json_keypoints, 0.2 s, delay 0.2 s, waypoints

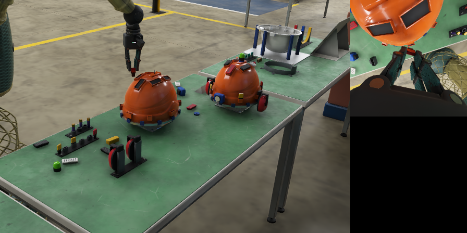R 704 -305 239, -1 0 -100, -100 5 1, 21. Base. Camera 242 -2090 875, 32 84 -43, 94 -33 5
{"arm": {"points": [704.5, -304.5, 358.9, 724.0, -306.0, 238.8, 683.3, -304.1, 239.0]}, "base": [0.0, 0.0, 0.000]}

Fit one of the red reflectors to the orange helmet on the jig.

{"arm": {"points": [787.8, -275.7, 317.8, 798.0, -276.5, 197.8, 778.1, -275.5, 197.8]}, "base": [-0.6, 0.0, 0.000]}
